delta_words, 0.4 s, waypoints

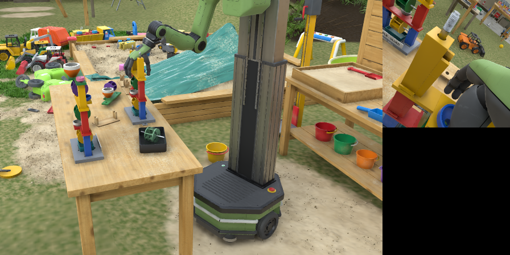R -237 562 1815, 2 100 -1, -91 2 -40, 73, tips 15 2 125, 21 91 125, 4 90 125, -13 90 121. Base. Camera 776, 1 42 91, 100 -1 0

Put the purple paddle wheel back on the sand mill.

R up 26 cw 1 open 5t500498500i500503500m500503500r500503500 B500500500
